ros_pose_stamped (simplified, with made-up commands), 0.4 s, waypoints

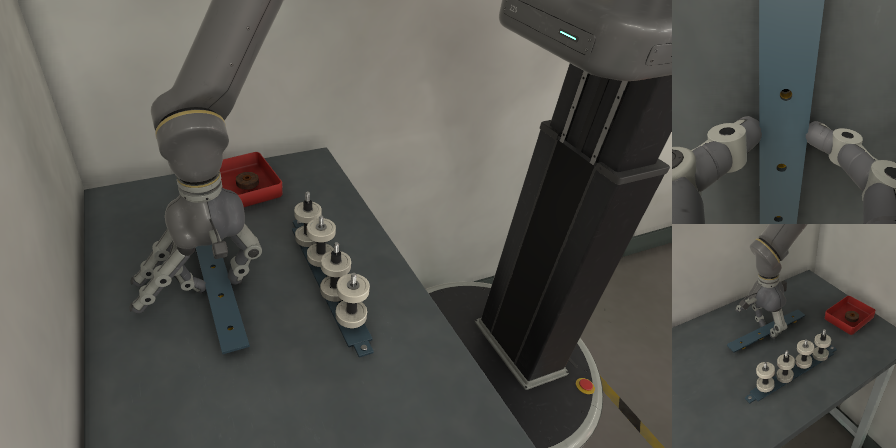R 686 25 26, 0 0 -100, 100 0 0, 35, tips 0 -30 176, 30 123 159, 0 28 178, -30 118 163. Base. Camera 725 641 629, -29 -72 -63, -94 35 2
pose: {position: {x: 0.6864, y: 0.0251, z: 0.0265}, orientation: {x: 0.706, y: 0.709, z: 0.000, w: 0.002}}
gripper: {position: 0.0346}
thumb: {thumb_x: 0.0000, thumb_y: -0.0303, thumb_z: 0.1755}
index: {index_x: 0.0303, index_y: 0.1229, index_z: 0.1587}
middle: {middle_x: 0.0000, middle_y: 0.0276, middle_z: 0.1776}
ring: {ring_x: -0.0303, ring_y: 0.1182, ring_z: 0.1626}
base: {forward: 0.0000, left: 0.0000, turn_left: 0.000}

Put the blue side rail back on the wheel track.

pose: {position: {x: 0.6865, y: 0.0252, z: 0.0364}, orientation: {x: 0.706, y: 0.709, z: 0.000, w: 0.002}}
gripper: {position: 0.0187}
thumb: {thumb_x: 0.0000, thumb_y: -0.0066, thumb_z: 0.1671}
index: {index_x: 0.0303, index_y: 0.1094, index_z: 0.1694}
middle: {middle_x: 0.0000, middle_y: -0.0076, middle_z: 0.1625}
ring: {ring_x: -0.0303, ring_y: 0.1097, ring_z: 0.1693}
base: {forward: -0.0001, left: 0.0000, turn_left: 0.000}
